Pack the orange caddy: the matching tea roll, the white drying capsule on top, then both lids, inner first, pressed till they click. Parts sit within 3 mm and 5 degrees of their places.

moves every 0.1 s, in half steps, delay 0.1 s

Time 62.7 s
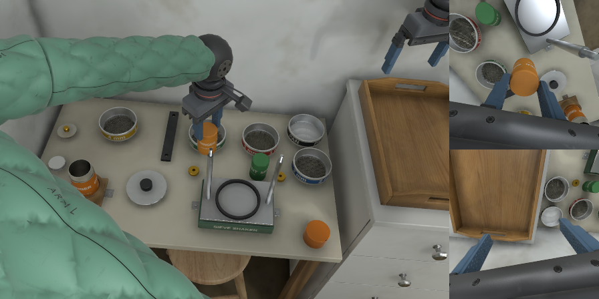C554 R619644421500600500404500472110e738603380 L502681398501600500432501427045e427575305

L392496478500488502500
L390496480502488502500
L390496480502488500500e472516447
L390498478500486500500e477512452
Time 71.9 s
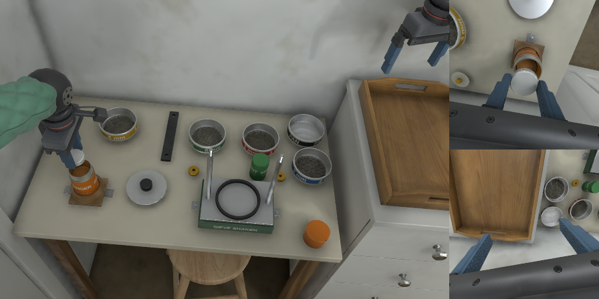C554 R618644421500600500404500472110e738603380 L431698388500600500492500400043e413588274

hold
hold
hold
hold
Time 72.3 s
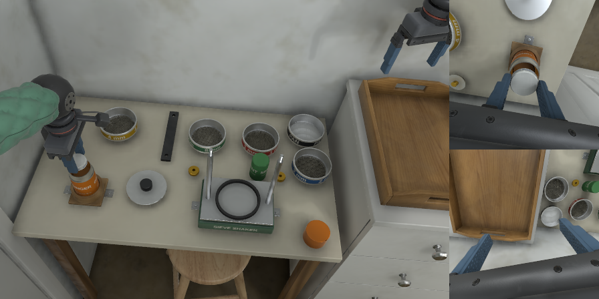C554 R618644421500600500404500472110e738603380 L432700387500600500492500400043e412589273

L504502499
L504510499
L502518498
L502520498502500500500
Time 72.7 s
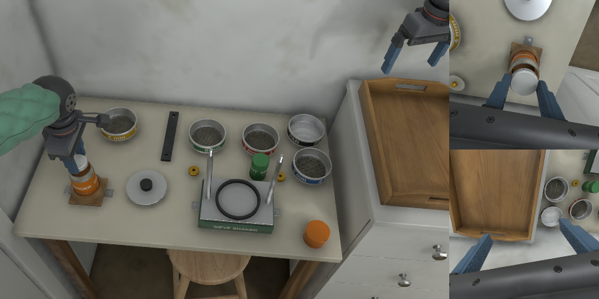C554 R618644421500600500404500472110e738603380 L432701387500600500492500400043e413589274

L502514498
L503508496
hold
L502498498500500500515
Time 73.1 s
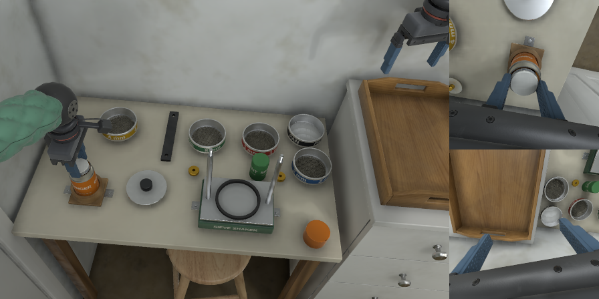C554 R618644421500600500404500472110e738603380 L432705386500600500492500400043e413591274

hold
hold
hold
hold
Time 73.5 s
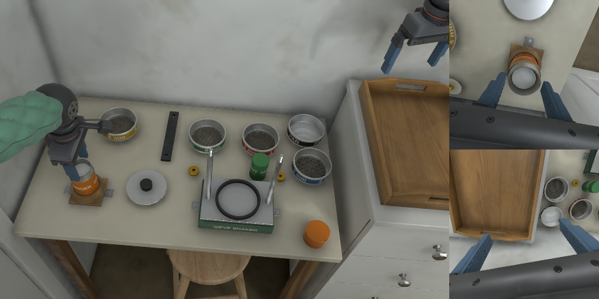C554 R618644421500600500404500472110e738603380 L432705387500600500492500400058e413591274

hold
L500482498
L499470504500500500478e506490520
L489462524
L478466549
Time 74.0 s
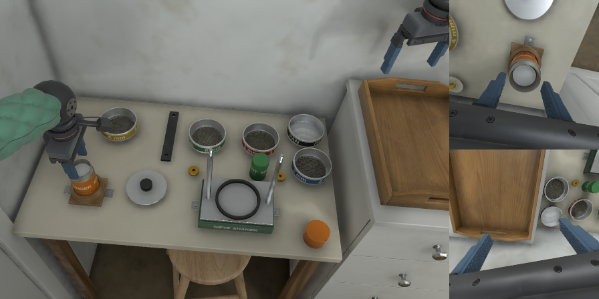C554 R618644421500600500404500472110e738602380 L431702387500600500492500400045e413589275

L467478573
L457492589500500502500e536516595
L454508597e545520609
Re491508506 L456520595e551534610
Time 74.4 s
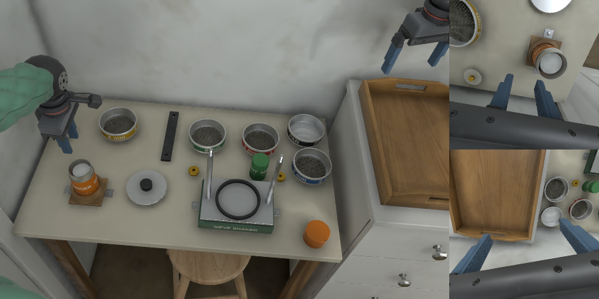C554 R618644421500600500404500472110e737603380 L423699404500600500492500400036e419591290

L459532590e556550607
L462546586e565564611
L463556580e575572613
L466564575
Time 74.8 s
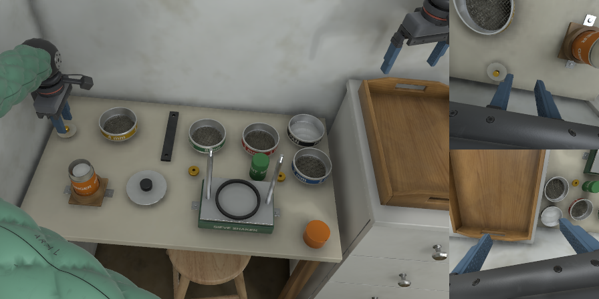C554 R618644421500600500404500472110e738603380 L414708423501600500492500400036e429600310

L473564560
L479562543
L487546522
L495530505
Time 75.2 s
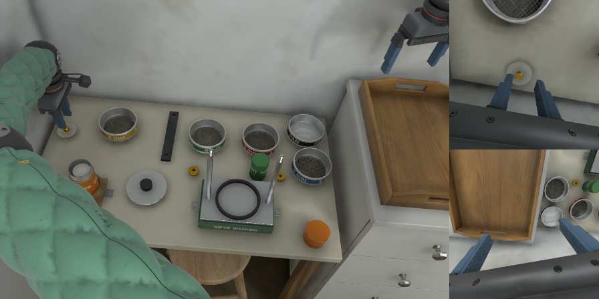C554 R618644421500600500404500472110e738603380 L408721435501600499492500400036e441614323

L498510498
hold
hold
hold
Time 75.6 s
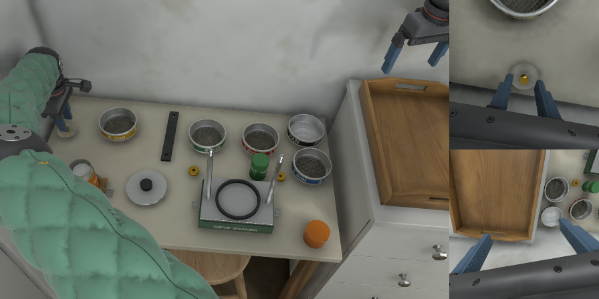C554 R618644421500600500404500472110e738603380 L408724436500600500492500400036e442615324

L500504498
L501512496
L501520496
L501522494
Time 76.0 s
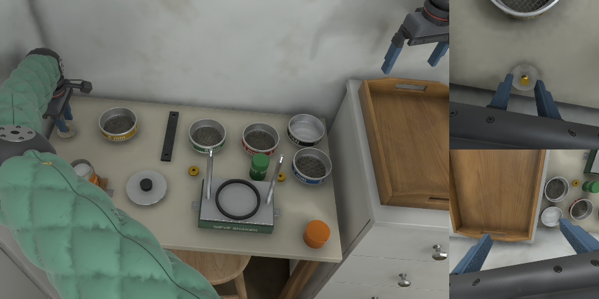C554 R618644421500600500404500472110e738603380 L408726436500600500492500400036e442617324

L503518495
L501510496
hold
hold
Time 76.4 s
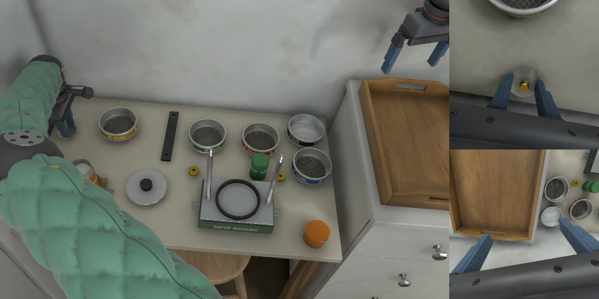C554 R618644421500600500404500472110e738603380 L407731436500600500492500400036e444621325

hold
hold
L503496496500500500472
hold
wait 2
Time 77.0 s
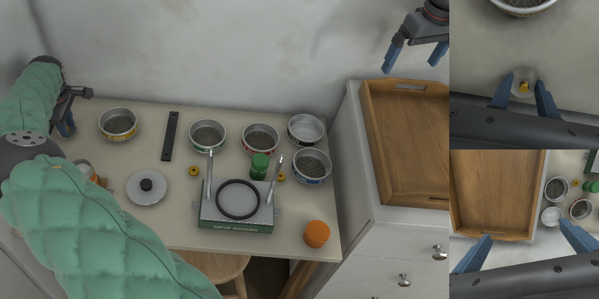C554 R618644421500600500404500472110e738603380 L408731436500600500492500400017e444621325

hold
hold
L501492496
L501482496
L503466495
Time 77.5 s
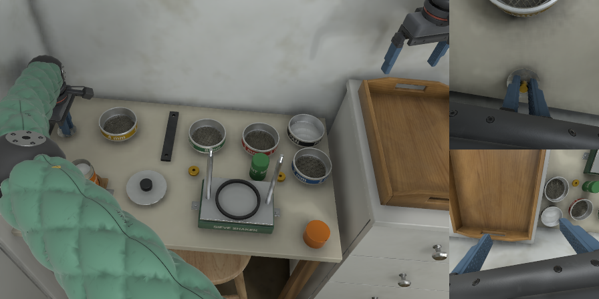C554 R618644421500600500404500472110e738603380 L408730436500600500492500400015e444621325

L510442482e488470498
L519422467e468444477
L526414450e457438463
L533418437
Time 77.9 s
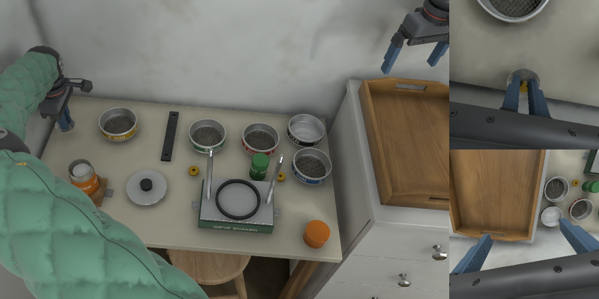C554 R618644421500600500404500472110e738603380 L411717430500600500492500400015e434606316

L535424430498506500500
L535434430498514500500
L534444431498524500500e471466453
L532452433498532500500e474472456
